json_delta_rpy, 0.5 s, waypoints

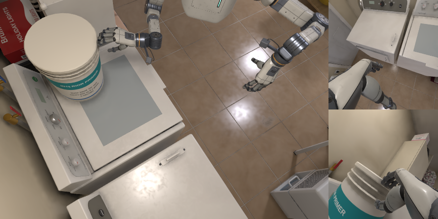R 368 -388 1271, 23 -79 -57, 17 -54 82, 48, tips 15 16 125, 21 78 126, 4 78 125, -12 79 122, -27 82 109. L 362 241 1336, -44 -26 -86, -89 -2 46, 96, tips 15 12 123, 21 -106 124, 4 -106 125, -13 -107 122, -28 -104 102. Camera 940 -81 2167, -37 1 -93, -23 97 10

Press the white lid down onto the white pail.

{"right": {"position": {"x": -19.0, "y": 68.3, "z": 12.0}, "rotation": {"roll": 0.1, "pitch": 0.1, "yaw": 0.1}, "grip": 1.00, "thumb": {"thumb_x": 0.0, "thumb_y": -28.3, "thumb_z": -1.8}, "index": {"index_x": 0.0, "index_y": 26.8, "index_z": -1.4}, "middle": {"middle_x": -0.1, "middle_y": 28.8, "middle_z": 0.4}, "ring": {"ring_x": -0.1, "ring_y": 28.0, "ring_z": -0.1}, "little": {"little_x": -0.6, "little_y": 22.1, "little_z": -6.4}}, "left": {"position": {"x": -0.1, "y": 0.2, "z": -0.6}, "rotation": {"roll": -0.3, "pitch": -0.1, "yaw": 0.0}}}
